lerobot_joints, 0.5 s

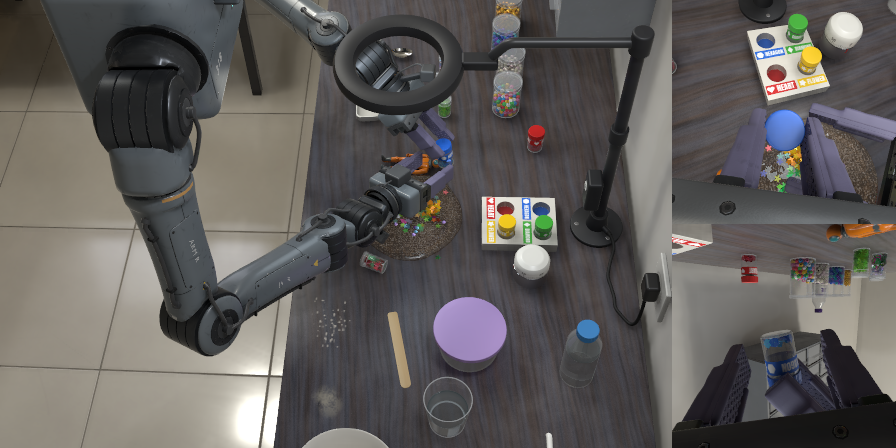R joints 2 22 -59 90 5 4 5, 383 87 120, 59 78 -22, -81 56 -17, 60. L joints -15 31 -33 120 1 -47 -157, 397 114 154, 64 -29 -71, -41 -91 0, 31. Torso joints 528. Base. Camera 421 -1015 1498, -12 57 -81, 99 10 -8
{"right_j1.pos": 2.1, "right_j2.pos": 21.9, "right_j3.pos": -59.5, "right_j4.pos": 89.5, "right_j5.pos": 4.7, "right_j6.pos": 4.2, "right_j7.pos": 4.6, "right_grip.pos": 64, "left_j1.pos": -15.3, "left_j2.pos": 30.9, "left_j3.pos": -32.8, "left_j4.pos": 120.2, "left_j5.pos": 0.5, "left_j6.pos": -47.2, "left_j7.pos": -156.9, "left_grip.pos": 33, "t1.pos": 527.8, "forward.pos": 0.0, "left.pos": 0.0, "turn_left.pos": 0.0}

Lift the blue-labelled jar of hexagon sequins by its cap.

{"right_j1.pos": 3.7, "right_j2.pos": 19.3, "right_j3.pos": -59.7, "right_j4.pos": 87.2, "right_j5.pos": 4.4, "right_j6.pos": 3.3, "right_j7.pos": 4.5, "right_grip.pos": 64, "left_j1.pos": -15.0, "left_j2.pos": 32.7, "left_j3.pos": -37.9, "left_j4.pos": 121.3, "left_j5.pos": 7.0, "left_j6.pos": -47.4, "left_j7.pos": -158.8, "left_grip.pos": 0, "t1.pos": 528.3, "forward.pos": 0.0, "left.pos": 0.0, "turn_left.pos": 0.0}
